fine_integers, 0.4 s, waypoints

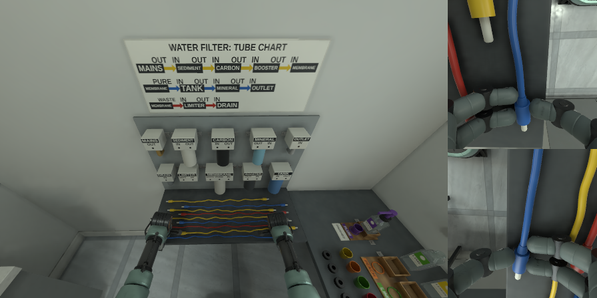R 419 -268 2, 6 -21 -98, 99 14 3, 10, tips 0 -15 130, 12 12 131, -12 11 131. L 416 304 2, 4 20 -98, -100 8 -3, 11, tips 0 15 130, 12 -12 130, -12 -13 131. Base. Head 0 41. Camera 137 0 861, 75 0 -66, 0 -100 0
41903,-26800,249,19388,22316,-1779,998,0,-1545,12971,1152,1250,13071,-1151,1076,13090,41620,30403,195,-20101,21786,1798,1058,0,1508,12978,1151,-1218,13040,-1152,-1300,13072,0,0,0,6,7144

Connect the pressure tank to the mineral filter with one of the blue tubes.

41877,-26791,196,19388,22322,-1787,0,0,777,11317,1152,-674,11901,-1151,-763,11868,41594,30418,89,-20102,21794,1818,45,0,-777,11283,1151,547,11957,-1152,705,11886,-5,-13,0,12,7164
